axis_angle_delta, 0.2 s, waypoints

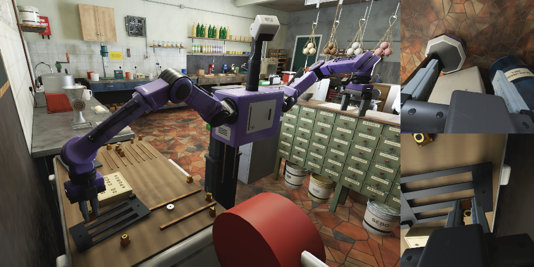R 140 -782 91, 0 0 -100, 16 -99 0, 17. L 400 290 338, 1 0 -100, 87 -50 1, 94. Base. Camera 751 -826 562, -75 56 -36, 58 81 3

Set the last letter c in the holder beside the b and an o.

right position: -2.9 0.1 0.1; rotation: 0.00 0.00 1.00 22.5; gripper: 0.0
left position: 0.0 0.0 0.0
base: 0.0 0.0 0.0
